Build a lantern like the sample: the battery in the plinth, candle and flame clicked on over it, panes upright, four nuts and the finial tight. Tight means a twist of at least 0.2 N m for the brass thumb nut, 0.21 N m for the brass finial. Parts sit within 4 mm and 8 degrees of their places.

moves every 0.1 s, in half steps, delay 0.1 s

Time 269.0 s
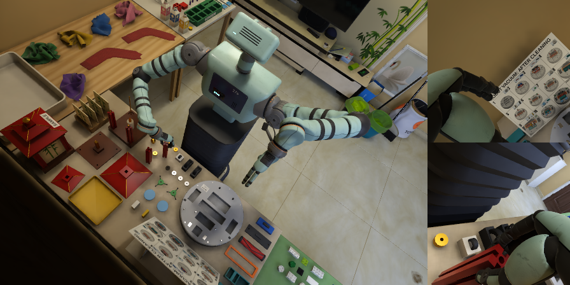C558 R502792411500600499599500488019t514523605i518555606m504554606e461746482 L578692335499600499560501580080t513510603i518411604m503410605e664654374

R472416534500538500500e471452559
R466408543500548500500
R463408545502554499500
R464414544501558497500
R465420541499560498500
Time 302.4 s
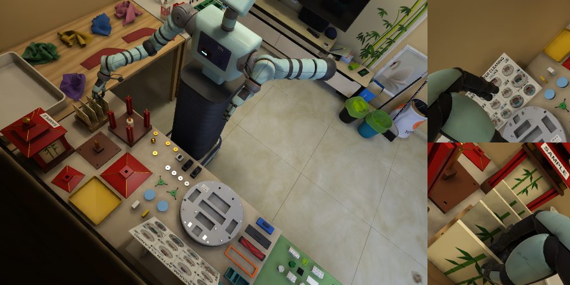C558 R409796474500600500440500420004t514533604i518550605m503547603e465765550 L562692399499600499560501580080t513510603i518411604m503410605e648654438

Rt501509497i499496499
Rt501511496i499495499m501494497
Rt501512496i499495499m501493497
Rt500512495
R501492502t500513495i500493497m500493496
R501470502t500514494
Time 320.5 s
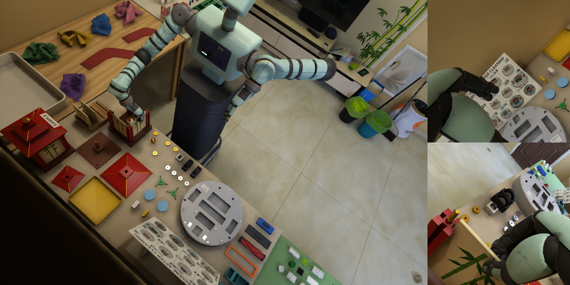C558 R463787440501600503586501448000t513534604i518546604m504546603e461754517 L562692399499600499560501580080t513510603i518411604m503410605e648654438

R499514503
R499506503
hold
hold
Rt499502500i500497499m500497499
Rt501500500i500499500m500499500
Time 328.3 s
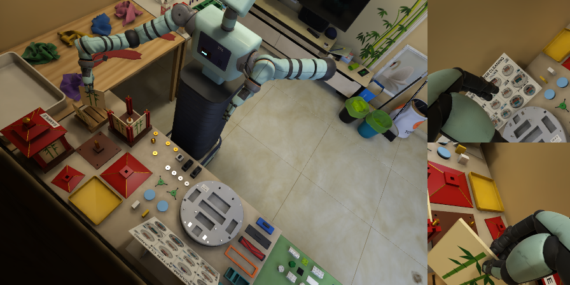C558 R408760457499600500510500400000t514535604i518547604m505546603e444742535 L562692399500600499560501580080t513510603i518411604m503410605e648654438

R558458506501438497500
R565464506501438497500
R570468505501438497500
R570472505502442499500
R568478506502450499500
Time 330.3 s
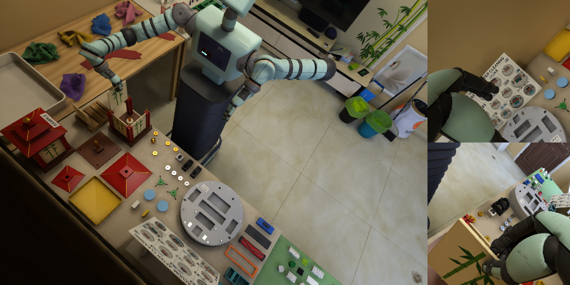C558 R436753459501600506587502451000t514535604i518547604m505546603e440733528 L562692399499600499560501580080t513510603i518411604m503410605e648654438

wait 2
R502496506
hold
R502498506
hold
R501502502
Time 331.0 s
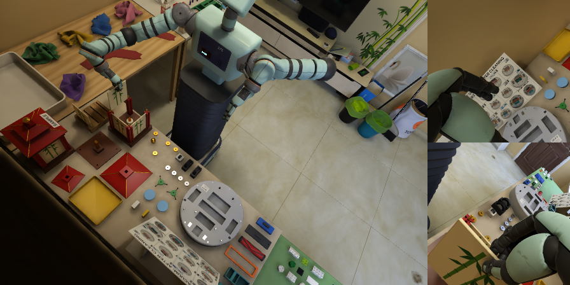C558 R436754460501600506587502451000t514535604i518547604m505546603e440733528 L562692399500600499560501580080t513510603i518411604m503410605e648654438

R501506502
R501508502
R501508502
R501508502
R501508502
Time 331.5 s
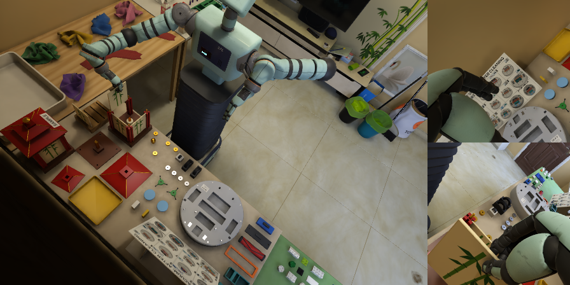C558 R436756459501600506587502451000t514535604i518547604m505546603e441735528 L562692399500600499560501580080t513510603i518411604m503410605e648654438

R501504502
R502500503
hold
hold
hold
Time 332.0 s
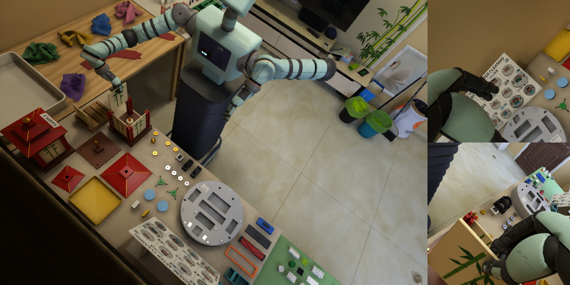C558 R436757460501600506587502451000t514535604i518547604m505546603e441736529 L562692399499600499560501580080t513510603i518411604m503410605e648654438

R500520500
R500544500
R502560499500498500500
R500570500e530540488
R500572500501500502500
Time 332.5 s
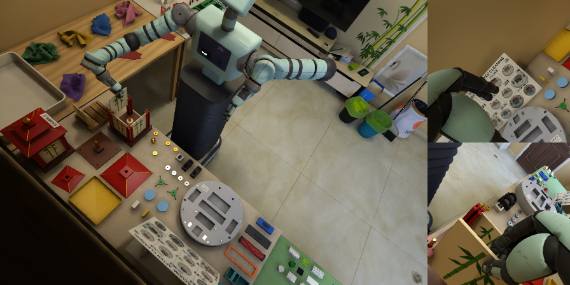C558 R436771459501600506588502452000t514535604i518547604m505546603e446743527 L562692399499600499560501580080t513510603i518411604m503410605e648654438

R503568501
R501556502
R502544503500500500500
R501532502
R501524502
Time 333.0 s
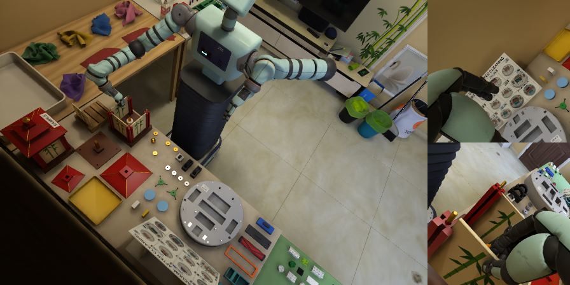C558 R436785459501600507588502452000t514535604i518547604m505546602e451748525 L562692399499600499560501580080t513510603i518411604m503410605e648654438

R501520502
R501514502
R501506502
hold
hold
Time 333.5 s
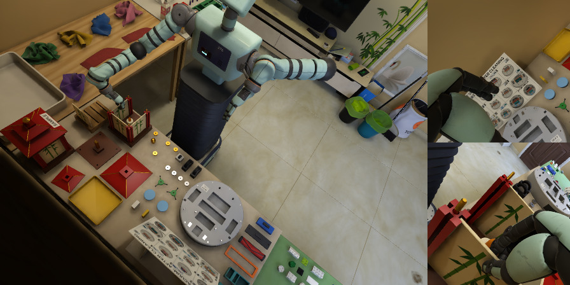C558 R436790459501600507588503452000t514535604i518547604m505546602e453750525 L562692399499600499560501580080t513510603i518411604m503410605e648654438

Rt499503499i499495499m500496498
Rt500501499i500498499m500498499
Rt500500499i500501500m500501500
Rt500500499i500502500m500502500
Rt500499500i500503500m500503500
Rt500498500i500503500m500503500
Rt500493500i500506500m500506501
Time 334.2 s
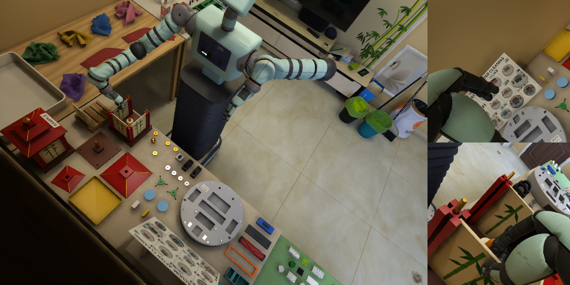C558 R436790459501600507588503452004t513532604i518549604m505548602e453750525 L562692399499600499560501580080t513510603i518411604m503410605e648654438

Rt500488501i501510501m500511502
Ri501508501
Rt499493500
Rm501502501
Ri501501500
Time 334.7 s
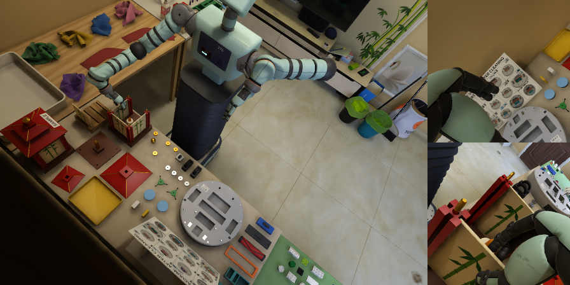C558 R436790459501600507588503452026t513520605i519559605m505559604e453750525 L562692399499600499560501580080t513510603i518411604m503410605e648654438

R499492503
R499468503500502500500
R498444501500508500500
R483430499498526501500e484486512
R463426495497546499500
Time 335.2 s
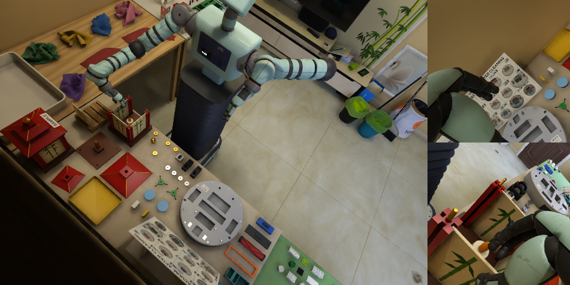C558 R436784459501600507586503449028t513519604i520560605m506559605e451748526 L562692399499600499560501580080t513510603i518411604m503410605e648654438

R449442490497558499500
R438462488498562501500
R435478487497562502500
R435486487497562502500
R436492486498562504500
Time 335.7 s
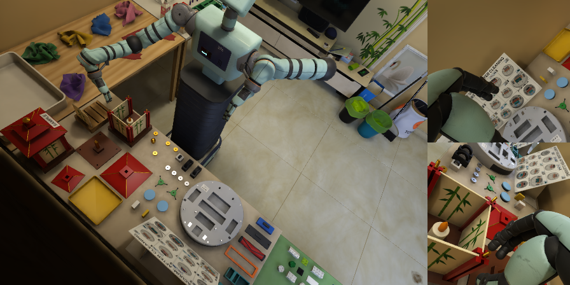C558 R419770455504600504543502410028t513519604i520560605m506559605e447744529 L562692399499600499560501580080t513510603i518411604m503410605e648654438

R436496486498562504500e504504495
R438500488498562504500e506506491
R436506486499562506500
R436514486499562506500
R439524487499562506500
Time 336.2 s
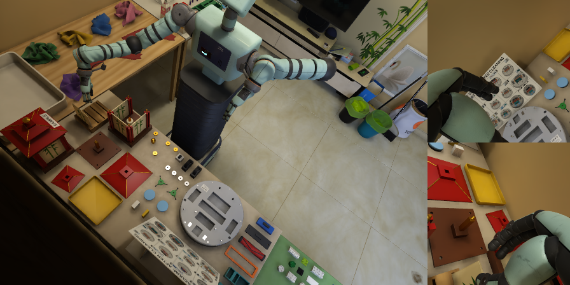C558 R401771451503600501485501401028t513519604i520560605m506559605e447744527 L562692399499600499560501580080t513510603i518411604m503410605e648654438

R446536487499556506500
R456546490499550506500
R473548496500540504500
R490542499500528504500
R498524501499514503500
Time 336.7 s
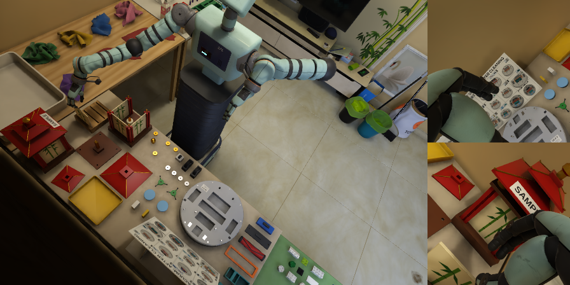C558 R389782448501600500443500418028t513519604i520560605m506559605e450745522 L562692399500600499560501580080t513510603i518411604m503410605e648654438

hold
hold
hold
R501516502t500502500i500498500m500499500
R499536503503500501500t501506499i499496499m500497499
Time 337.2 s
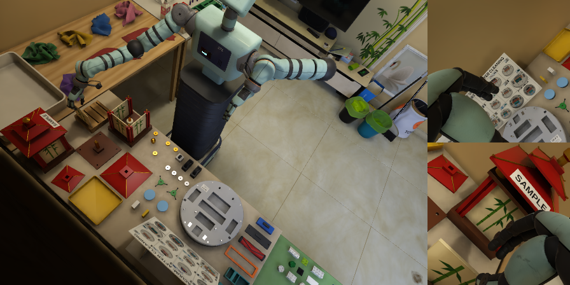C558 R389786448500600499440499420027t513520604i520559605m506559605e450746522 L562692399499600499560501580080t513510603i518411604m503410605e648654438

R499538503t500502500i500499500m500499500
R501532502t500506499i500497499m500497499
R501528502t500498501i500500501m500500501
R502522503
R502510503
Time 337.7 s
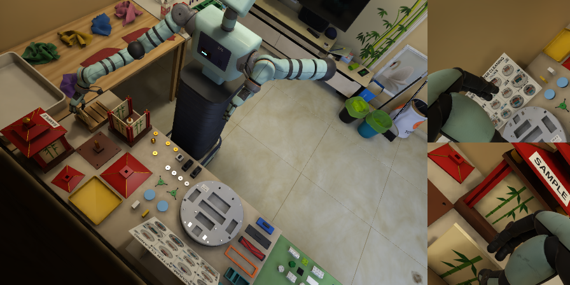C558 R389796448500600501440500420022t513522604i520557606m506557605e451746521 L562692399499600499560501580080t513510603i518411604m503410605e648654438

hold
hold
Rt500507500i498495500m498495500
Ri499495499m498494499
Rt500507500i499494499m498494499
Rt501508499i500494499m499494498
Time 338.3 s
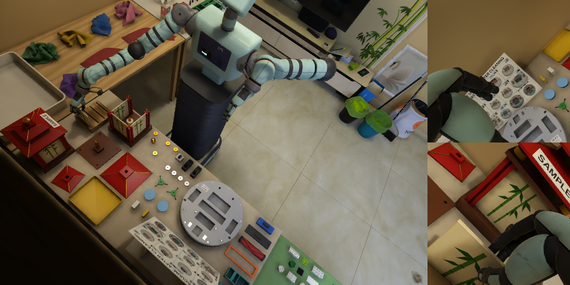C558 R389796448500600501440500420012t513527605i518552605m504552605e451746521 L562692399499600499560501580080t513510603i518411604m503410605e648654438

Rt501509499i499494499m500494498
Rt501508498i499494498m500494497
Ri499494498m500494498
Rt501509497i500493497m500494498
Rt501512496i500493497m501494498
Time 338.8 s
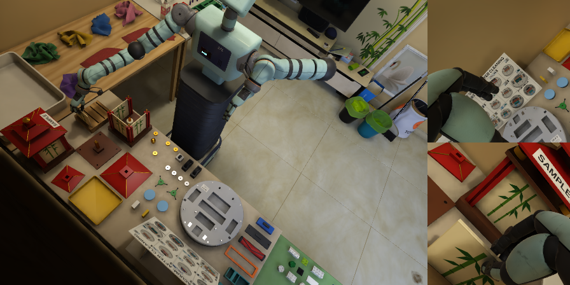C558 R389796448500600501440500420000t514533604i518546604m503546603e451746521 L562692399500600499560501580080t513510603i518411604m503410605e648654438

Ri500493497m501494497
Rt500513495m501494496
Rt500514494
R501492502i498493497
R501470502
R501444502
R503420501
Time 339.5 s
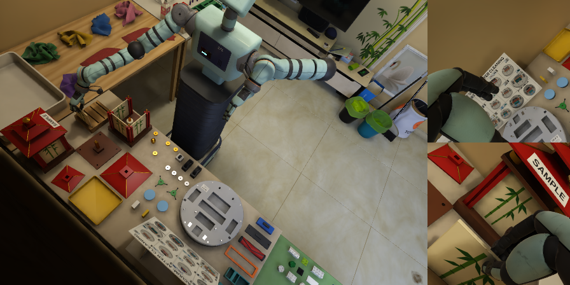C558 R389792448499600501440500420000t513534604i517546604m504546603e451746521 L562692399500600499560501580080t513510603i518411604m503410605e648654438

R501402502
R502390503
R504382502
R514378503
R528382506499498498500
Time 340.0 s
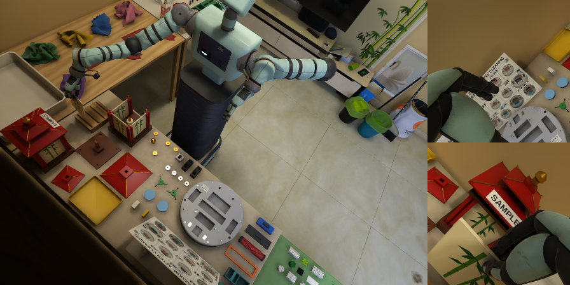C558 R390761448499600500439500420000t513534604i517546604m504545602e446740522 L562692399500600499560501580080t513510603i518411604m503410605e648654438

R551392513
R573406517502498499500
R594432521
R608456524502498499500
R615476524
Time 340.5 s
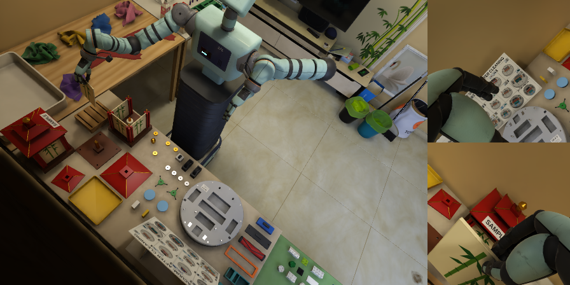C558 R411740453498600500441499420000t513534604i517546604m504545602e448743523 L562692399500600499560501580080t513510603i518411604m503410605e648654438

R618490524
R618498524501498497500
R617500523e493502533
R612506523e466474548
R603512524502498496500e460462545
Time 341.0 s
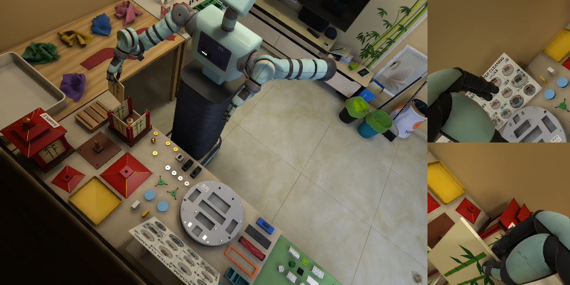C558 R443739459498600499441498419000t513534604i517546604m504545602e448746531 L562692399499600499560501580080t513510603i518411604m503410605e648654438

R585518522e470468531
R565522516
R544528510
R528528506501498497500
R514516503
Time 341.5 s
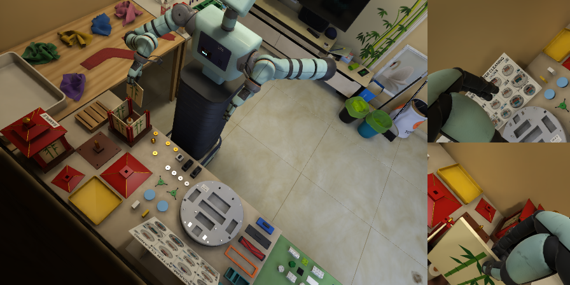C558 R459746462499600500442499419000t513534604i517546604m504545602e446745536 L562692399500600499560501580080t513510603i518411604m503410605e648654438

R504504502
hold
hold
R499498503502494496500
R499502503501490494500
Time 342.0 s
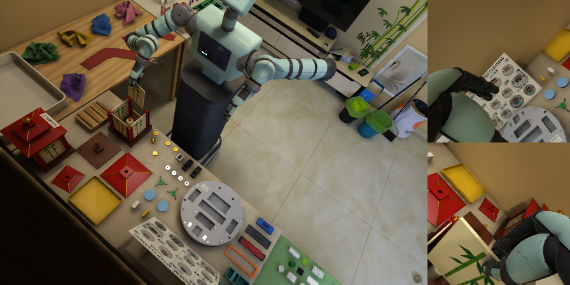C558 R459747462500600501444501417000t513534604i517546604m504545602e446745537 L562692399499600499560501580080t513510603i518411604m503410605e648654438

R499504503500490493500
R499502503502488492500
R498502504502488492500
R498506504500490493500
R501518502501494497500
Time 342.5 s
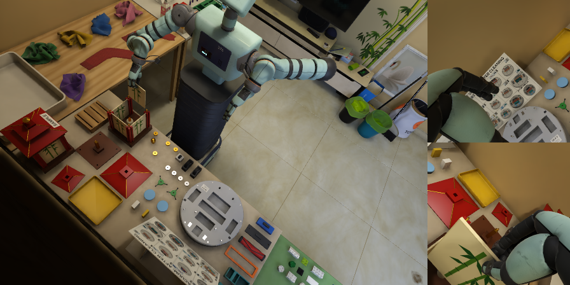C558 R459749463508600502453506412000t513534604i517546604m504545602e448748539 L562692399499600499560501580080t513510603i518411604m503410605e648654438

R501528502e525530505
R502520503500500500500e521524503
hold
hold
hold
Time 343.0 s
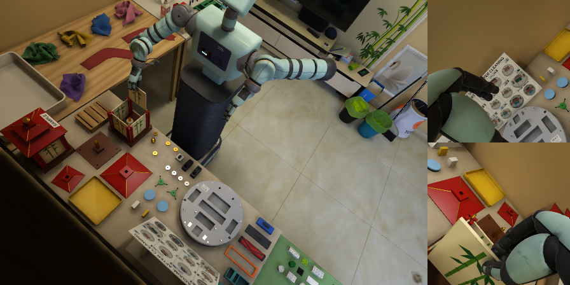C558 R459754463508600503454506411000t513534604i517546604m504545602e452753540 L562692399499600499560501580080t513510603i518411604m503410605e648654438

R498498501
hold
R499498503
R501504502
R501508502
R501508502
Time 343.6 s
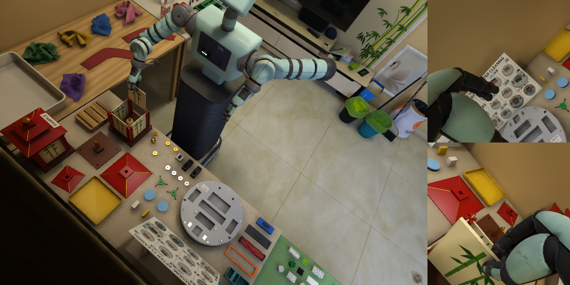C558 R459754463508600503454506411000t513534604i517546604m504545602e452753540 L562692399499600499560501580080t513510603i518411604m503410605e648654438

R501508502
R501508502
R499508503
R499506503
hold
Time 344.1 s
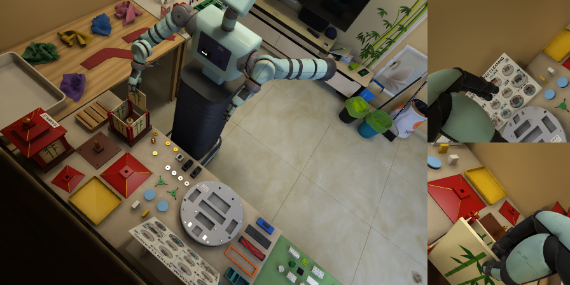C558 R459758463508600503454506411000t513534604i517546604m504545602e454756541 L562692399499600499560501580080t513510603i518411604m503410605e648654438

hold
hold
R502520503
R502544503
R502560503e542536525
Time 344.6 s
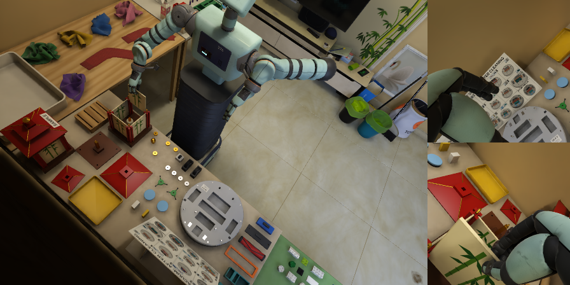C558 R459763463508600503454506412000t513534604i517546604m504545602e457758544 L562692399499600499560501580080t513510603i518411604m503410605e648654438

R502570503e545536530
R502572503497500499500e539528532
R499568503e531522530
R499556503
R501544502500500500500
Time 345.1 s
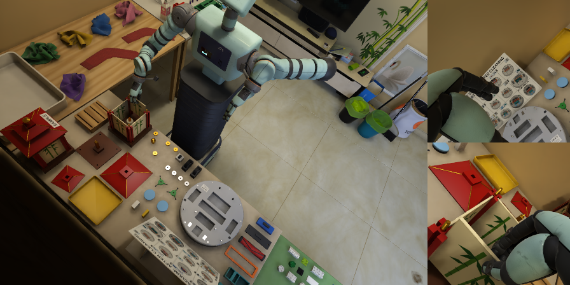C558 R459782463508600502454506411000t513534604i517546604m504544602e467766551 L562692399499600499560501580080t513510603i518411604m503410605e648654438

R501534502
R502526503
R502518503
R501514502
hold
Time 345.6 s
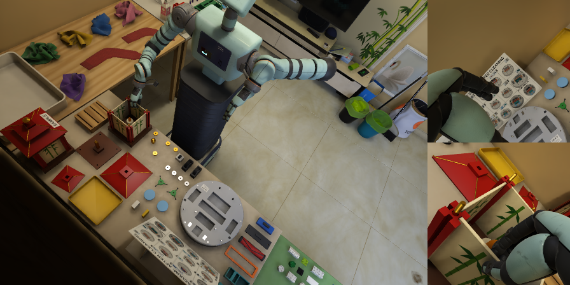C558 R459790463508600502454506411000t513534604i517546604m504544602e469767553 L562692399499600499560501580080t513510603i518411604m503410605e648654438

hold
R499498503
hold
Rt500510496i500494498m500496498
Rt500504499i500498500m500499500
Rt500499500i500501500m500501500
Rt500499500i500501500m500501500
Rt500499500i500502500m500502500
Rt500498500i500503500m500503500
Rt500493500i500506500m500507501
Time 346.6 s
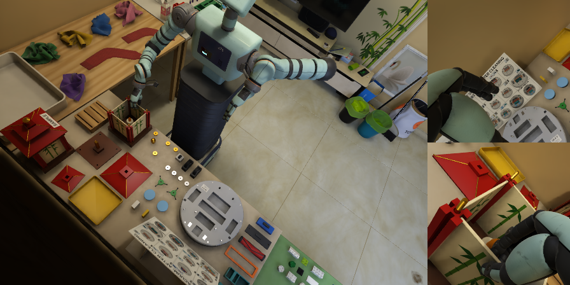C558 R459790463508600502454506411003t513531604i517548604m504546602e469767553 L562692399499600499560501580080t513510603i518411604m503410605e648654438

Rt500488500i501511501m500511502
Rt499490500i502509501m501509502
Ri503505501m501506502
Ri502502500m501503501
hold
